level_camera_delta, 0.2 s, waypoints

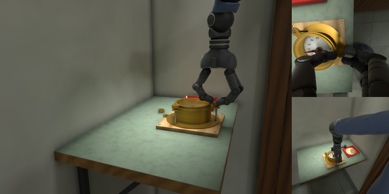R 227 197 699, -1 100 0, 84 1 -54, 14, tips 0 -20 158, 15 19 160, -15 14 160. Base. Camera 279, -1 23 97, 100 3 0

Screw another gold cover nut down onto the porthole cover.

R502500501500550500486t500508496i500493497m500494496 B500500500
